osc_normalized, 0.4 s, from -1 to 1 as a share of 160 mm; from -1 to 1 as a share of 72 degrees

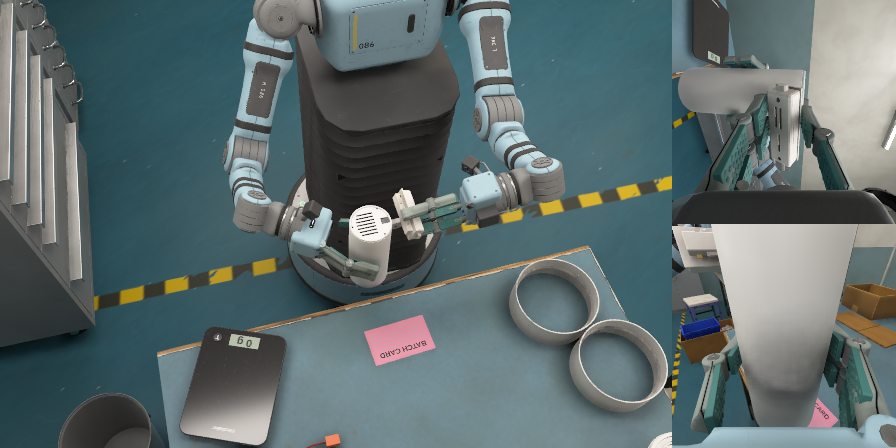R 535 -140 241, 49 86 -13, 87 -49 0, 71. L 529 -74 317, 0 -99 -17, 0 -17 99, 33. Camera 1081 -333 1289, -50 11 -86, 23 97 -1

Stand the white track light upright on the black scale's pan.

[0.000, 0.000, 0.000, 0.000, 0.000, 0.000, -0.01, 0.000, -0.001, 0.006, 0.019, -0.002, 0.000, 1.00]
